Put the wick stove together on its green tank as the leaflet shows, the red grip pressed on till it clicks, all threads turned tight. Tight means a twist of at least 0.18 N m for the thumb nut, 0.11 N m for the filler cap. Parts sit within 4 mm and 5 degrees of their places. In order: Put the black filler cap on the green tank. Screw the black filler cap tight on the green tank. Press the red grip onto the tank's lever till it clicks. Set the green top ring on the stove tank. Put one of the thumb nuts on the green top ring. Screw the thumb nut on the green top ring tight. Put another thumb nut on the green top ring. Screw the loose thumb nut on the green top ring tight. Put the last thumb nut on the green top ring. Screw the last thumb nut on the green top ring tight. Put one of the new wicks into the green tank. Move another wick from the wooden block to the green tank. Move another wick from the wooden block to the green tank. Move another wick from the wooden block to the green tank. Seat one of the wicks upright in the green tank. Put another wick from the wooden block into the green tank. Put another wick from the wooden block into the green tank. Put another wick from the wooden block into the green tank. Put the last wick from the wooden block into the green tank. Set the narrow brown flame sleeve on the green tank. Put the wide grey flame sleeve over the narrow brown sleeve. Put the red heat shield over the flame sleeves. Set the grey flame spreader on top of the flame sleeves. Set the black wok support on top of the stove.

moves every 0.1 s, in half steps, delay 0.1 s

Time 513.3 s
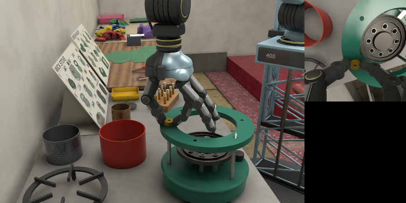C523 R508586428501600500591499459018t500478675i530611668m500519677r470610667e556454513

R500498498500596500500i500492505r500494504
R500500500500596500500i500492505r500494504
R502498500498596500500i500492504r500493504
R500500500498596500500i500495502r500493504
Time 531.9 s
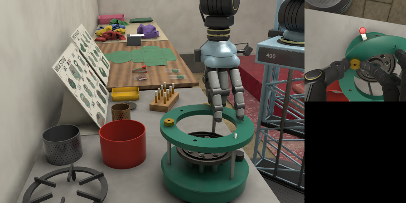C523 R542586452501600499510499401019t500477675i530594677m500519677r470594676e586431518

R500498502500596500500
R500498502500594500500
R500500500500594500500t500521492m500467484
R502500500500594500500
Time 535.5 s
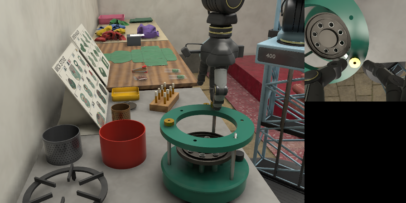C523 R542584453499600500495499600035t500470676i530621661m500528678r470622660e611430494

R502500502500404500500i500503497
R500500502500404500500r500503497
R500498500500404500500
R500498500500404500500
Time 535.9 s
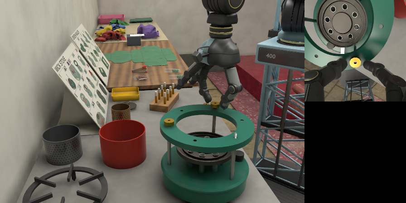C523 R542584453499600500432499573035t500470676i530624657m500528678r470625657e606429499

R500500500498404500500
R500500500498406500500
R500500502500406500500e471498530
R500500502500404500500
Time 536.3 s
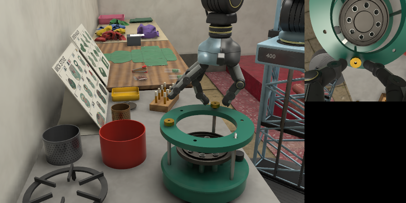C523 R542584453500600499401500513035t500470676i530625657m500528678r470625657e601428505

R500500502500404500500
R500500500500404500500
R500500500500404502500
R498500500500406500500
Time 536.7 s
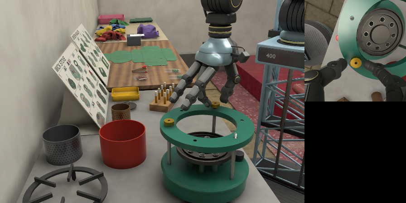C523 R542584453500600499416500446035t500470676i530625657m500528678r470625657e596428510

R498498500500406500500
R500500500500404500500
R500500500500404500500
R500500502500404500500
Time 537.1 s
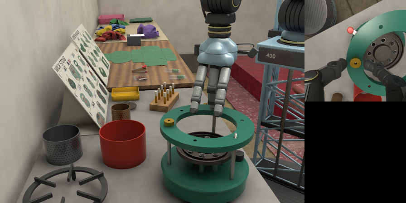C523 R542584453501600499469499405035t500470676i530625657m500528678r470625657e591429514

R498500500500404500500
R500500500500404500500
R500500500500406500500
R500500500500406500500
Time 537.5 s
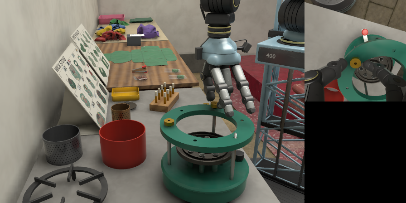C523 R542584453502600500537499407035t500470676i530625657m500528678r470625657e586430519

R500500500498404500500e467510529
R500504500498404500500
R500508500500404502500
R500510498500406502500
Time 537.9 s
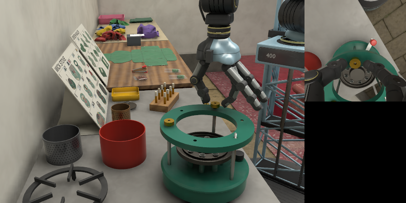C523 R542584453502600500583498445035t500470676i530625657m500528678r470625657e580432525

R500508498500410500500t500502500m500498500
R498506502500426500500t500504500m500494500
R500502500500446500500t500504500m500495500
R502500500500472500500t500504500m500495500
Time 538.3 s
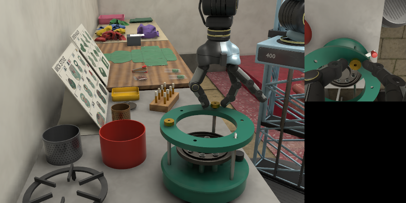C523 R542586453501600500600499509030t500472676i530625657m500525678r470625657e573435529

Rt500504500m500495500
Rt500504500
Rt500501500m500499500
R500500498500508500500t500504498i500497503m500493497r500497503
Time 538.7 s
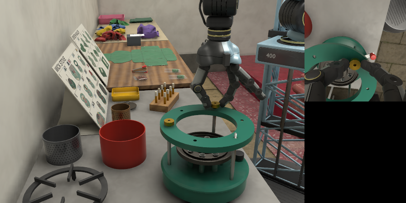C523 R542586453501600500599499517023t500475676i530625657m500521678r470625657e572436530

R500500498500536500500t500508497i500493506m500486495r500493506
R500500498500564502500t500511496i500493506m500483493r500493506
R502498498500586502500i500492506m500484494r500492506
R500498498500596500500i500492506m500483494r500492506
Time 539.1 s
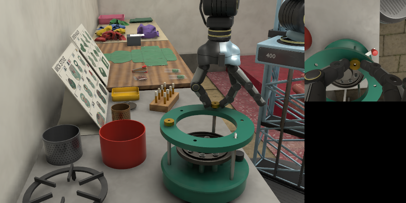C523 R542586452501600500599499486021t500476675i530618662m500520677r470619662e575434528

R500498498500598500500i500492506m500484494r500492506
R500498500500598500500i500492505r500492505
R500498500500600500500t500511497i500492505r500492505
R500498500500600500500i500492505r500492505
